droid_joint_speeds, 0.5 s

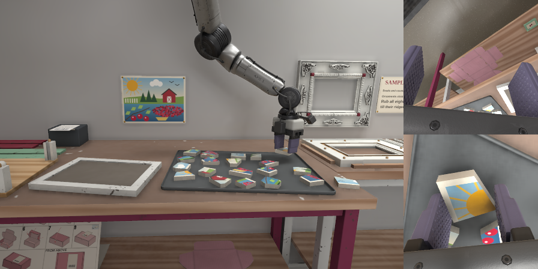R joints -40 26 -87 77 -47 -59 128, -321 -138 49, 0 0 -100, 22 97 0, 49. L joints 48 -2 -61 69 40 -96 56, 524 -63 275, 0 0 -100, 0 -100 0, 94. Torso joints 677. Base. Camera 530 309 292, -68 -70 -21, -71 70 1

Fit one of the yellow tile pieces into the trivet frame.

[0.28, 0.52, -0.03, 0.68, 0.39, -0.04, -0.54, 0.50, 0.00, 0.00, 0.00, 0.00, 0.00, 0.00, 0.00, 0.00, 0.001, 0.000, 0.000, 0.000]
